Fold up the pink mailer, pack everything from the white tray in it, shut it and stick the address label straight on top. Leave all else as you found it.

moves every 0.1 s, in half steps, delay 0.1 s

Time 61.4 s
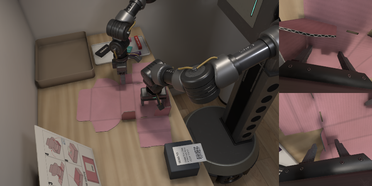C550 R472732473500600500507500400059e504635516 L508741439498597525400500491085e540642379

R497502500500500500495
R499502501501500499495
R500502500501500499495
R499502499500500500495
R497502500500500500495
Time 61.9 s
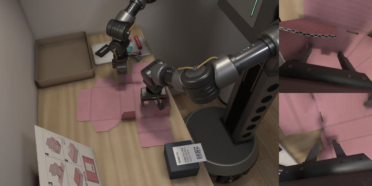C550 R472732473500600500507500400046e504635515 L508741439498597525400500491085e540642379

R497502500499500499495
R497502500499500499495
R499502501500500500495
R499502501500500500495
R497500500500500500495
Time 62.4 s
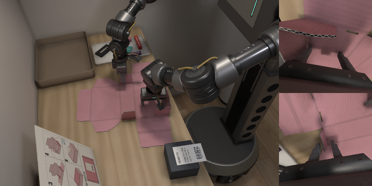C550 R472732473500600500507500400034e504635516 L508741439498597525400500491085e540642379

R497500500500500500495
R497502500500500500495
R499502501500500500495
R499502501500500500495
R497502500500500500495
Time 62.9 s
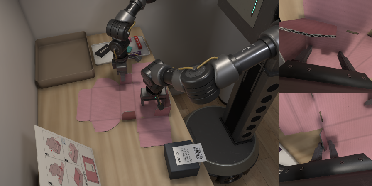C550 R472732473500600500507500400021e504635516 L508741439498597525400500491085e540642379

hold
R499502499500500500495
hold
R499502501500500500497
hold
